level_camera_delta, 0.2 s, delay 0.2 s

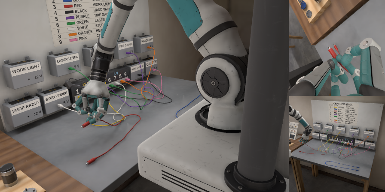R -215 393 785, -21 88 -43, 59 47 66, 14, tips 0 28 100, 25 -8 108, 8 -2 140, -8 -1 139, -25 -8 109. Base. Camera 526, -2 36 93, 100 5 0

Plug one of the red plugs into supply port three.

R501494511502507499486t500500500i500500500m489499495r511499495l500500501 B500500500
